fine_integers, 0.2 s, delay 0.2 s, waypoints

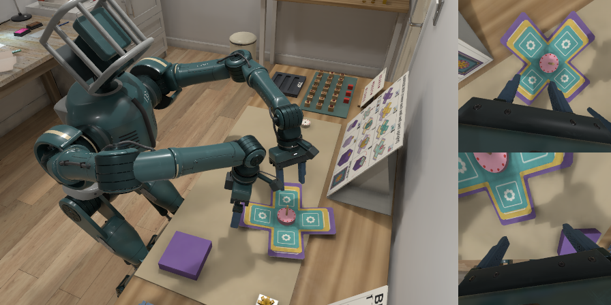R 481 -92 96, -15 -4 -99, 26 -96 0, 110. L 597 42 106, 17 -16 -97, -70 -71 -1, 57. Base. Camera 724 -663 837, -31 69 -66, 92 39 -3
48063,-9181,9603,30835,4159,-2450,11000,59684,4237,10600,28127,-11562,3366,5673,0,0,0

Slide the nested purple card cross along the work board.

49140,-4555,5681,30790,4338,-2388,11000,57828,18790,10808,27753,-11379,4157,5673,-38,-27,-1
